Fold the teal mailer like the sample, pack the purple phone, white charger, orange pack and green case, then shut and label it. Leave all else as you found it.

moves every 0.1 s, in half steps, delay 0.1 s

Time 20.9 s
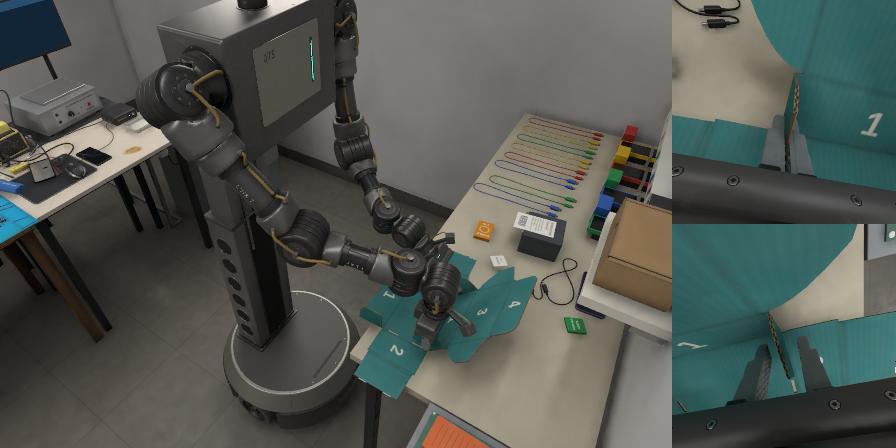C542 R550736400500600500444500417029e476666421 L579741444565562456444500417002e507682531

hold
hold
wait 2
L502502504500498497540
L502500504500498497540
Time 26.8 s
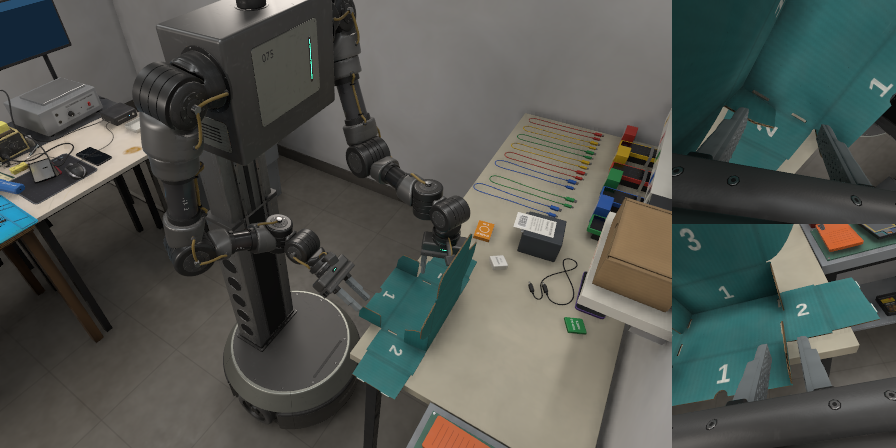C542 R511732425572550452444500417030e408683431 L563731450501600500404501527076e517676513

R506528497
hold
hold
hold
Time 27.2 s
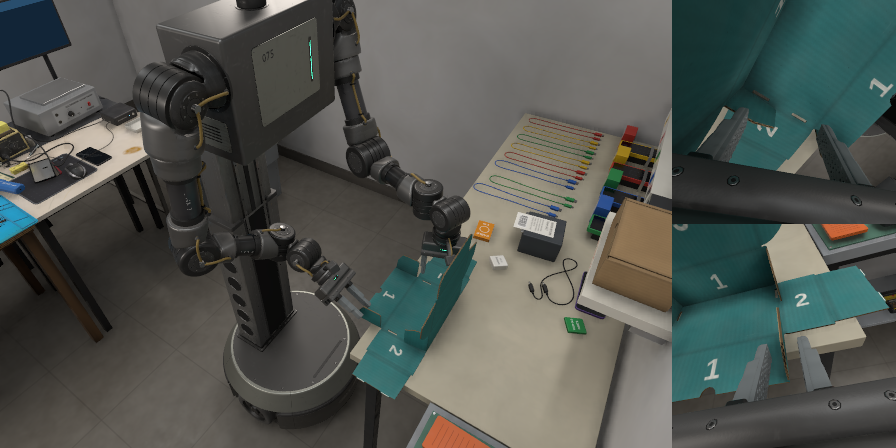C542 R512738425572550452444500417030e411683431 L563731450501600500404501527076e517676513

hold
hold
R506504497
hold
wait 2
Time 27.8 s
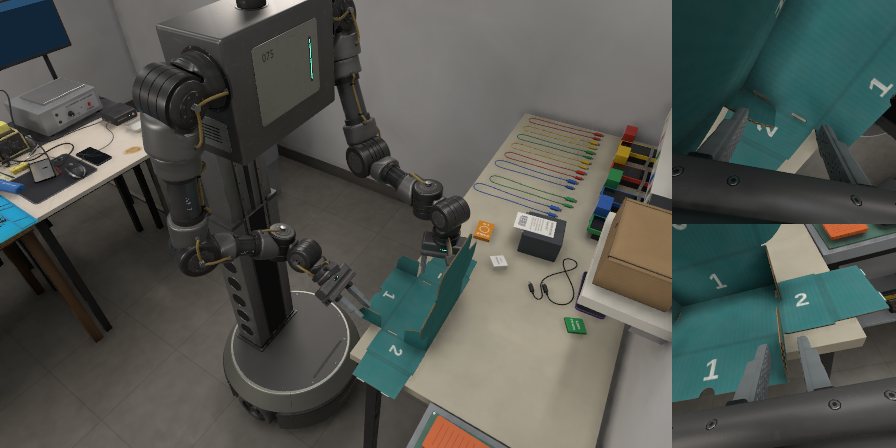C542 R512738424572550452444500417030e411683431 L563731450501600500404501527076e517676513

R503500497500500500470
hold
hold
hold
hold
